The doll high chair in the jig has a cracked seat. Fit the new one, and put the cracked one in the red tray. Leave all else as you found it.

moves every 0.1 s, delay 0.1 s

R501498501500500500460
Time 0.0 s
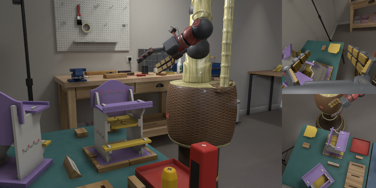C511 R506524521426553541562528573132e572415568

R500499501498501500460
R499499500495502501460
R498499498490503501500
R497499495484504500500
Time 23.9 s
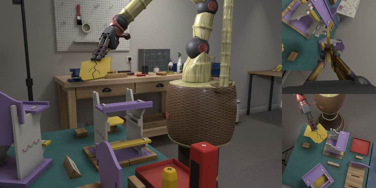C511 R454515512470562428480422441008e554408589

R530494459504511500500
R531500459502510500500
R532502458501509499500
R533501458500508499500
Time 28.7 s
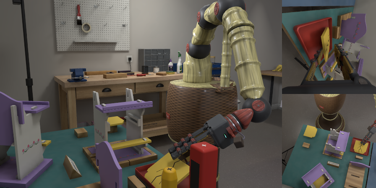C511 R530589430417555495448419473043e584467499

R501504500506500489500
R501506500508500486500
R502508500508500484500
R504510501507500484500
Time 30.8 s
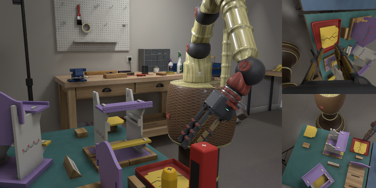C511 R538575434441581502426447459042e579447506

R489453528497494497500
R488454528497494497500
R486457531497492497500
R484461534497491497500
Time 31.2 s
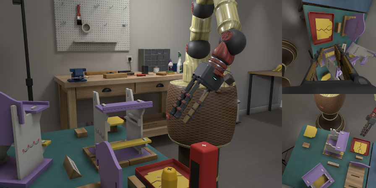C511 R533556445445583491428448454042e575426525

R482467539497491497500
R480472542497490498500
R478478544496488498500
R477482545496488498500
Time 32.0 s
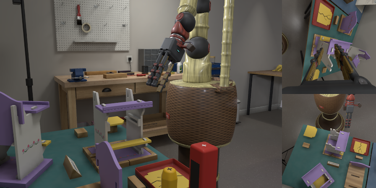C511 R513538482460584464444446437042e568403571

R476499548496487499500
R476500548496488500500
R476502546495488500500e497503517
R476504544494489501500e491503510
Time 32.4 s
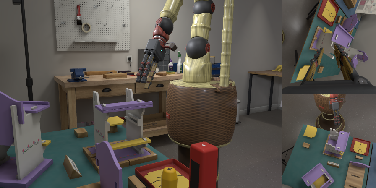C511 R501538502470581450457442431042e568401586

R475506543493489501500
R475508543492489501488
R475510542491490502500
R475512542490490502500
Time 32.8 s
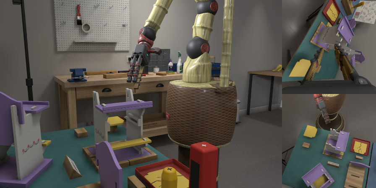C511 R490541521480574436470433432042e561404589

R474515541489490502500
R473518541487491503500
R474520540486491503500
R474522540485492503500
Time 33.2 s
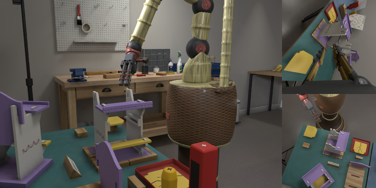C511 R479549539488560421483420443030e539413595

R474523538484492503500
R475524537484492503500
R476525536484492503500
R476524535484493503500
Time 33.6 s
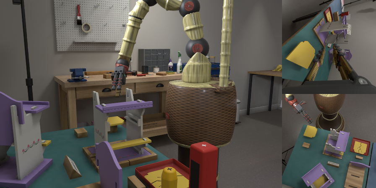C511 R467559556498538408492408462030e512433610

R476524533485493503500
R477524532485493503500
R479527529486494502500
R482532525488495502500
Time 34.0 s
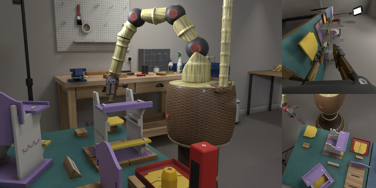C511 R457570571508515401499401485030e494460625

R486531518491496502500
R493524507
R497515500499500500500
R500507497
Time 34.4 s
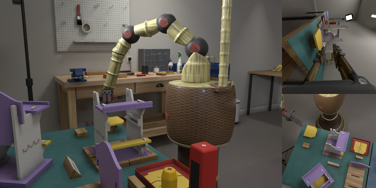C511 R452582579514503401501400497030e486484631

R500503498
hold
hold
hold
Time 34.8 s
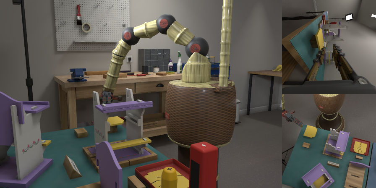C511 R452584578513503401501400497030e485486632

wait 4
R501498498
R501498497
hold
hold
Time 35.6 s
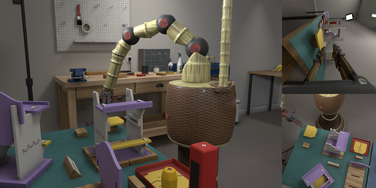C511 R451584578513504401501400497030e485486631

hold
R502507498
R502515496
R502520493
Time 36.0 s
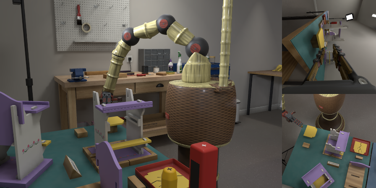C511 R452586577513504401501400496030e485487631

R501521491500500501494
R502517487
R503510484
R504504483
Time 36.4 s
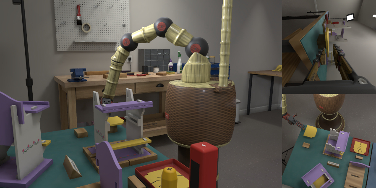C511 R452595573514503401502400497030e483495629

R504501483
R503499485
R503499487
R502499492
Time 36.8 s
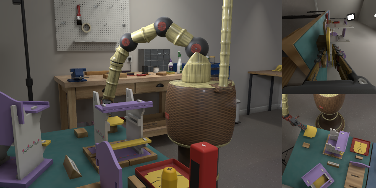C511 R453596566514504401502400497024e482496625

hold
hold
R501498500500500500476
hold
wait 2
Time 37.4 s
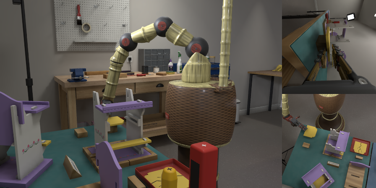C511 R453596565514503401502400497024e482495624

hold
hold
hold
hold
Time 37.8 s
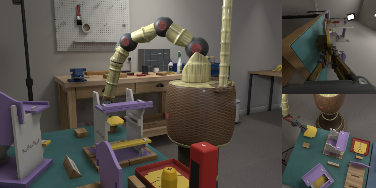C511 R453596565514503401502400497009e482495623

hold
hold
hold
hold
R501489499e503496498
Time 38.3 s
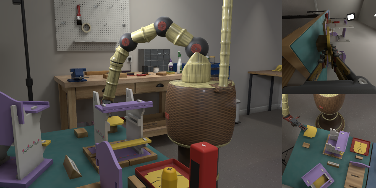C511 R453596565513503401502400497008e482495624

R501480498e506488496
R501474494
R500474487
R498476474499500499500
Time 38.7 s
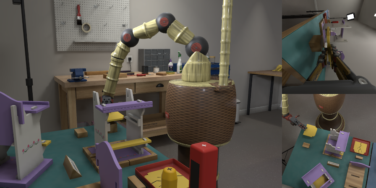C511 R453588563513504401502400496008e484489622

R496477462498500499500
R496479455498499499500
R496480452
R498481454498500500500
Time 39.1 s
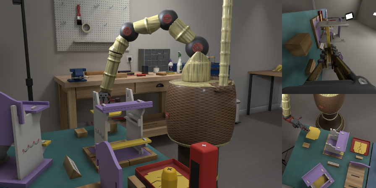C511 R451579546514502401500400498008e484481612

R501484458
R505489466
R507493473499500499500
R508496480
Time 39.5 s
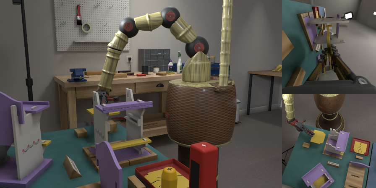C511 R452574529514501401500400499008e484476599

R508498485
R505498491
R503498496
R502498499
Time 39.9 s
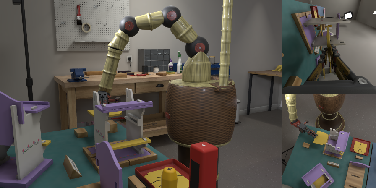C511 R454573523514501401500400499008e485475594

hold
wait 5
R500498502
hold
R501498502
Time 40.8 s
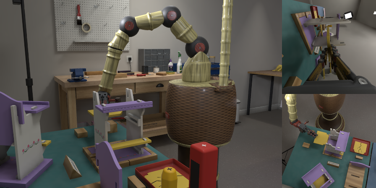C511 R454574523514501401500400499008e485475594

hold
hold
R504497493
R508497486
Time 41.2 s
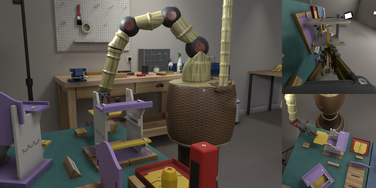C511 R454573523514501401500400499008e485475594

R510498482
R510498482
R510498483
R510498484
